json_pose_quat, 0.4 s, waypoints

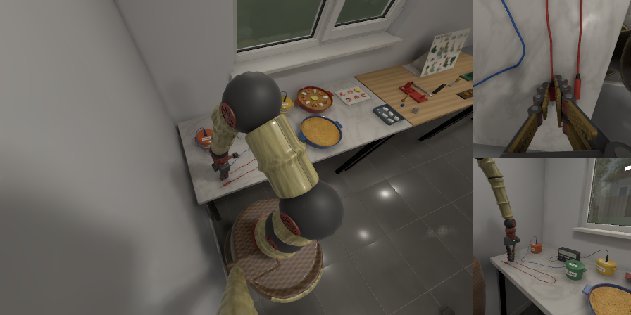R 419 85 23, 0 0 -100, -99 -15 0, 9. Camera 39 167 887, 46 -20 -86, -39 -92 0
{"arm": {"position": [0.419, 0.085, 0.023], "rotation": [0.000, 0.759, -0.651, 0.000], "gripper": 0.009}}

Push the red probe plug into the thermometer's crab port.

{"arm": {"position": [0.421, 0.082, 0.091], "rotation": [-0.003, 0.757, -0.654, 0.001], "gripper": 0.000}}
